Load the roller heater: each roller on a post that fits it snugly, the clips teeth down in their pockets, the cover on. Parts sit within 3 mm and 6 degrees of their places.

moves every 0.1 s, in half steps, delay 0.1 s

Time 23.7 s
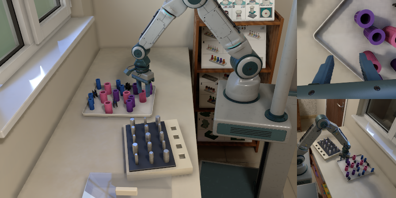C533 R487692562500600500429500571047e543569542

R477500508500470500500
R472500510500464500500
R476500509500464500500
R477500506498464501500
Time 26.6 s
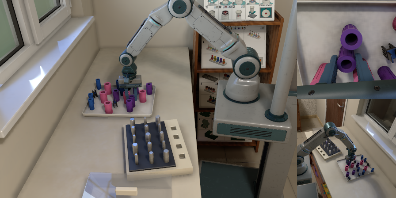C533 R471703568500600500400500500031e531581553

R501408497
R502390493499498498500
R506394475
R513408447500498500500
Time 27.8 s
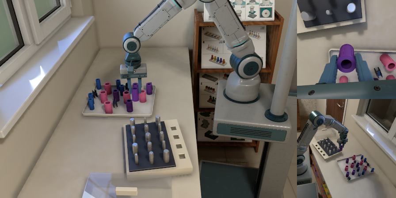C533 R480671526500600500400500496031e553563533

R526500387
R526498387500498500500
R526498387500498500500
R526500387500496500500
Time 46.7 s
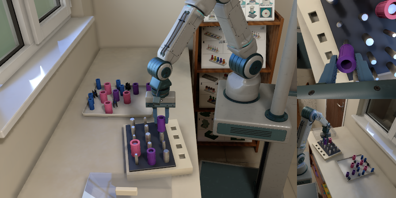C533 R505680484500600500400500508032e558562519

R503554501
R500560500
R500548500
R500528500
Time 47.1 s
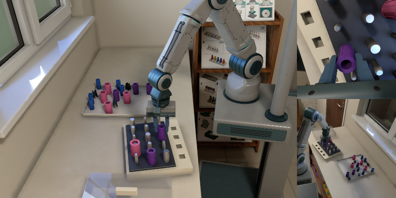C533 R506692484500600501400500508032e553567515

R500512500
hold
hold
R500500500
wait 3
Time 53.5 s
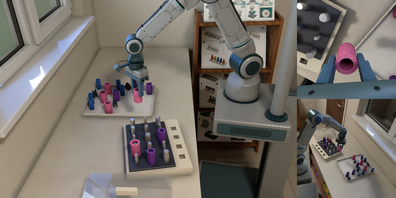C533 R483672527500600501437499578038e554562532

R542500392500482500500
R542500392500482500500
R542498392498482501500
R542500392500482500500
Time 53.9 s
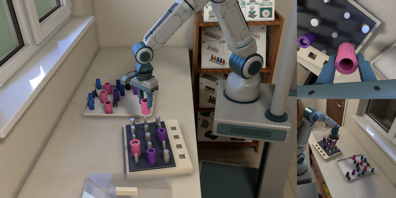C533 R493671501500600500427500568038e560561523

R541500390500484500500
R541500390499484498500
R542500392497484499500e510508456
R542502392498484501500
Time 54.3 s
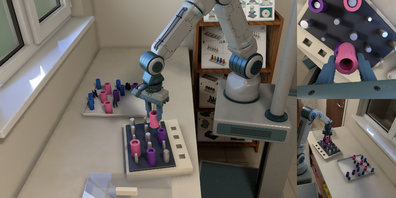C533 R500672481500600501420500560038e561561518

R543506393500484500500
R535518407500486500500
R527528427500490500500
R516522460
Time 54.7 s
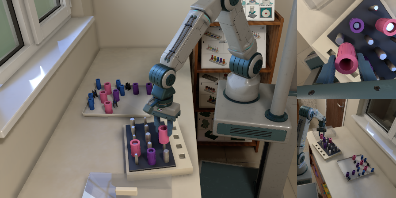C533 R508674460500600501414500551038e562564508

hold
R501498502
hold
hold
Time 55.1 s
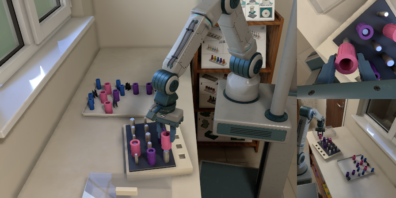C533 R509676457500600500413500550038e561566505

hold
R498516501
R496532499
R496542499
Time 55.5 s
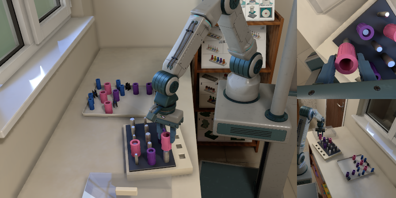C533 R509679456500600501413500550038e560567504

R498542501
R501552502498498501500
R501560502
R500548500500500500500
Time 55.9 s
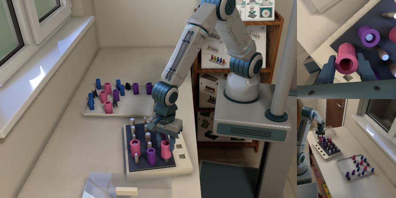C533 R509690456500600500413500549038e555572500

R500528500
R500512500
hold
hold
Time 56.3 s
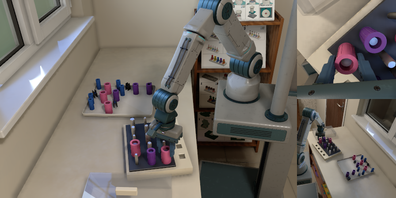C533 R509694456500600500413500549038e554573499

R500500500
hold
hold
hold
R500500500500500500512
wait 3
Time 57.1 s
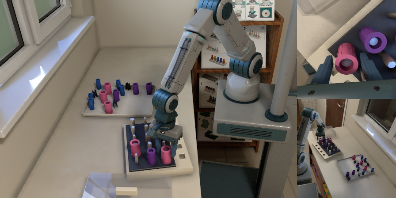C533 R509694456500600500413500549050e554573499

R500486500
R499452503
R496430518500502500500
R487432553500510500500
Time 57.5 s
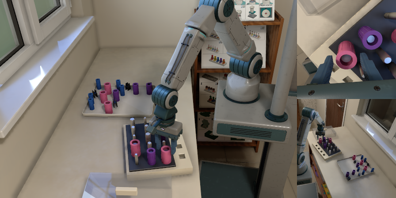C533 R508688457500600500413500549050e556571500

R480454586500516500500
R473478603500520500500
R473494609500522500500
R473502609500524500500
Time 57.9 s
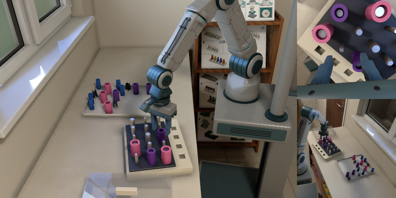C533 R504680478500600500421500561050e560563514

R474504611500526500500
R471504610500526500500
R473504609502526499500
R473504609502526499500
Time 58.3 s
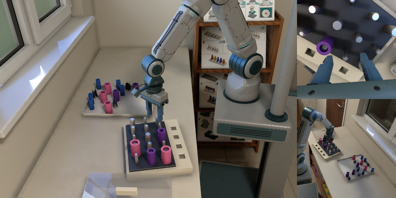C533 R498680501500600500434500575050e559561522

R473504609500526500500
R472504612500526500500
R472504612500528500500
R473502609500528500500e482506528
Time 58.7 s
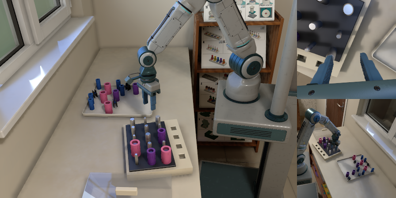C533 R493681521500600500447500585050e557561528

R473502609500526500500
R473504609502526499500
R472506612502528499500
R473504609500528500500
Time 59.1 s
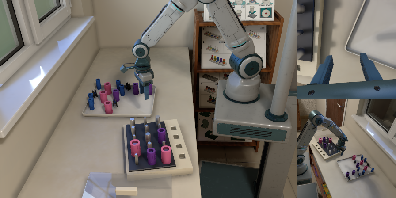C533 R487682547500600500468500595050e551564537

R473504609500526500500
R472502612501526502500
R473504609501526502500
R473504609500524500500
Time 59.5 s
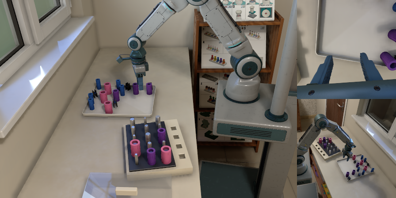C533 R482683568500600500484500599050e546567543

R473506609500524500500
R473512609500522500500
R475524598500520500500
R481544577503516501500
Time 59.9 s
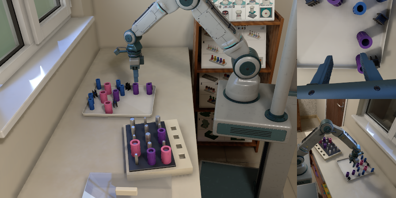C533 R477685593500600499503501600050e537575556

R488548549503512501500
R495530521
hold
R501498497500500500500
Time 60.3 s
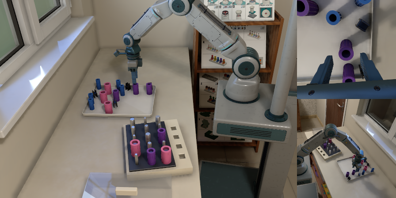C533 R475692600500600500508500600050e533580560

R501498497
R500500500
R500510500e494506496
R500532500e485516499
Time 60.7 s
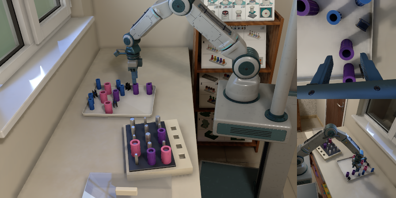C533 R475692599500600500508500600050e532581559

R502550499e479524505
R500552500
R502540499
R500520500
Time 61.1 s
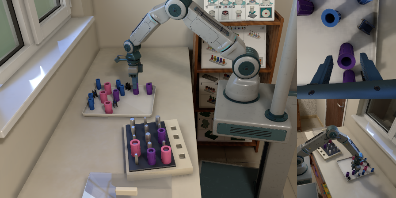C533 R475702599500600500508500600050e529585561

hold
hold
hold
R500500500500500500477
hold
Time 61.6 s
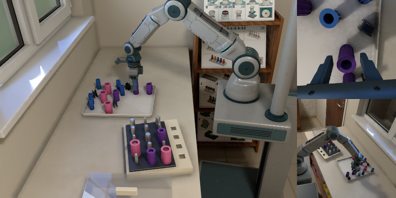C533 R475703599500600500508500600038e528586561

hold
hold
R500486500
R500452500500500500492
R501418497500498500500
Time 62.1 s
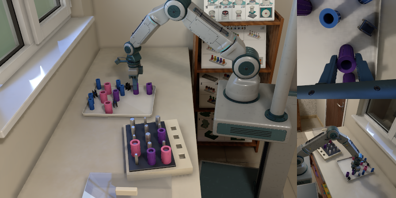C533 R475701599500600500508500600032e530584560

R501398496500492500500
R502398482500486500500
R506406457500482500500
R511424430500480500500
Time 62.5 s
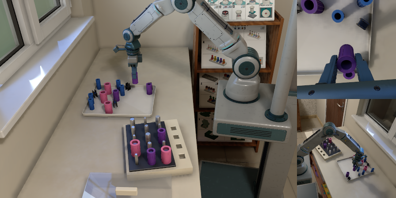C533 R475683598500600500503500600031e537576557

R514450408500478500500
R514474397500478500500
R517490392499476498500
R516498390499476498500
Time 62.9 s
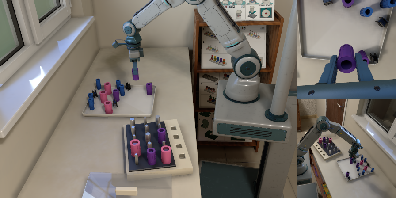C533 R478672580499600500488500599031e546567549

R516500390500476500500
R516500390500476500500
R518498390498476501500e522488460
R516500390498476501500
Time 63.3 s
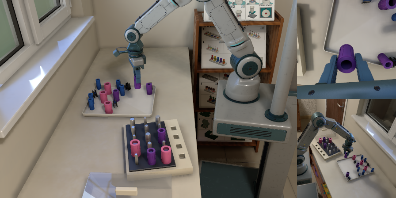C533 R482671554500600501468499595031e553562539

R516500390500474500500
R517500392499474498500
R517500392499476498500
R516500390500476500500
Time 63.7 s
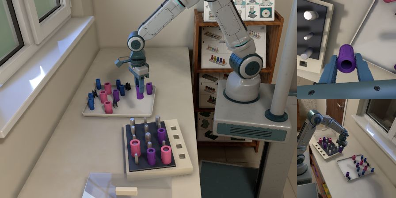C533 R484671534500600500453500588031e555561533

R516498390500476500500
R516498390498476501500
R516500390498476501500
R517500392500476500500
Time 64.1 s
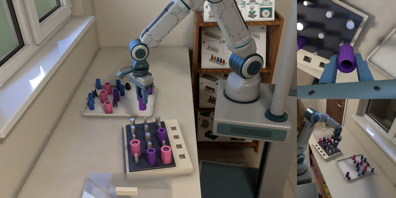C533 R488671508500600500437500578031e557562525

R516500390500478500500
R516502390500478500500
R517504392500478500500
R516510397498480501500
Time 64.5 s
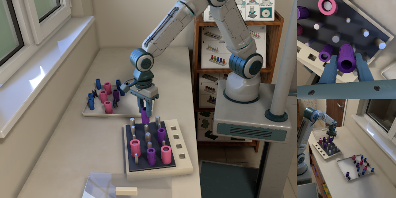C533 R491672485500600501425500566031e556564516

R514522414498484501500
R510526439500488500500
R504516471500492500500e496512476
R501504491
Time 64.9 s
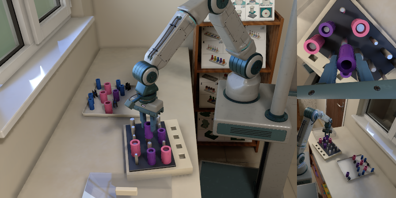C533 R493675470500600500418500558031e554568511

hold
hold
hold
R501516502
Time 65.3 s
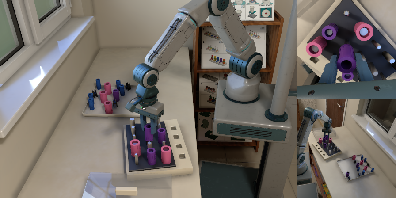C533 R493676468500600500418500557031e554568509

R499532504
R499542503
R500544500
R500552500
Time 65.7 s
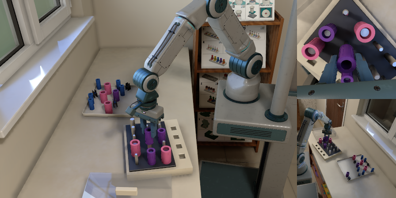C533 R493681469500600500418500557031e552570508

R500560500
R500548500500502500500
R503528501
R501512502
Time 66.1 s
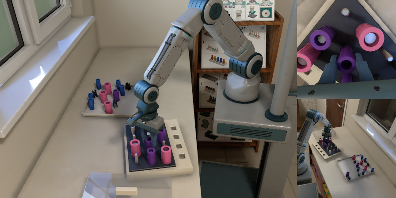C533 R493693469500600500418500557031e547575505

R500504500
hold
R500502500500500500504
R500500500
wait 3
R500500500500500500513
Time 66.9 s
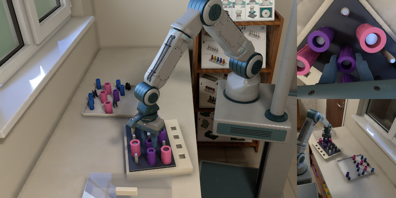C533 R493694469500600500418500557032e547575505

hold
R500498500
R499470503
R498436507
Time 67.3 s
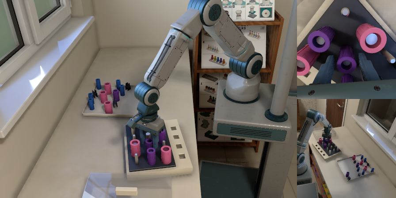C533 R493694469500600500418500557045e547575505

R489426536500504500500
R479442571500512500500
R469470598499518498500
R466488608499520498500
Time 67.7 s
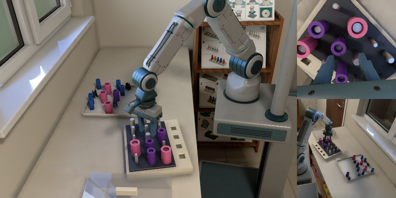C533 R491681476499600500420499560045e551569511

R466500612500522500500
R466504612500522500500
R467504609500522500500
R467504609502524499500
